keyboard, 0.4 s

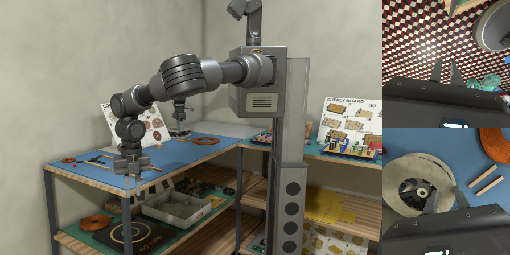R -78 414 1969, 0 100 0, 38 0 -93, 38. L -190 399 916, 0 100 0, 94 0 34, 20. Base. Camera 1312, 0 20 98, 100 1 0

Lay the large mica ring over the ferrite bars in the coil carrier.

R> a1 f6 x5
